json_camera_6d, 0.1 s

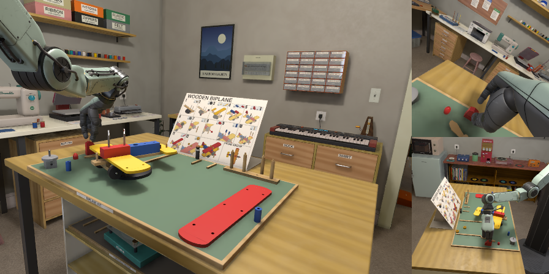R -459 -6 1026, -11 98 13, -79 -17 59, 13, tips 20 33 148, 21 79 150, 8 52 90, -13 48 80. Base. Camera 332, 5 -97 -22
{"arm": {"position": [-0.459, -0.006, 1.026], "rotation": [-0.599, 0.039, -0.800, -0.792, -0.172, 0.586], "gripper": 0.013, "thumb": [0.020, 0.033, 0.148], "index": [0.021, 0.079, 0.150], "middle": [0.008, 0.052, 0.090], "ring": [-0.013, 0.048, 0.080]}, "base": [0.000, 0.000, 0.000]}

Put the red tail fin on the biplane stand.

{"arm": {"position": [-0.459, 0.003, 1.028], "rotation": [-0.600, 0.039, -0.799, -0.792, -0.172, 0.586], "gripper": 0.012, "thumb": [0.019, 0.034, 0.148], "index": [0.021, 0.079, 0.150], "middle": [0.007, 0.052, 0.089], "ring": [-0.013, 0.048, 0.081]}, "base": [0.000, 0.000, 0.000]}
